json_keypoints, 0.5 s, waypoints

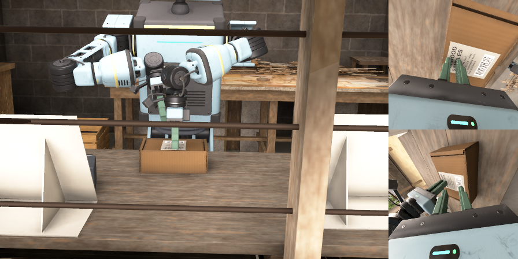R 433 -40 147, 65 21 -73, -75 -1 -67, 26. L 553 5 86, 3 0 -100, -100 -1 -3, 13. Base. Camera 1903 64 491, -97 0 -26, 0 100 1
{"right": {"points": [354.8, -64.5, 234.3, 450.2, -39.6, 162.0, 415.9, -39.9, 131.3]}, "left": {"points": [549.6, 4.6, 206.1, 536.6, 4.9, 85.6, 569.8, 5.3, 86.6]}, "base": [0.0, 0.0, 0.000]}

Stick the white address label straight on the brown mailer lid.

{"right": {"points": [363.4, -146.1, 243.5, 475.3, -121.1, 186.1, 408.0, -121.7, 125.7]}, "left": {"points": [491.6, 2.6, 211.7, 466.9, 2.5, 91.0, 523.1, 3.3, 92.6]}, "base": [0.0, -0.1, 0.000]}
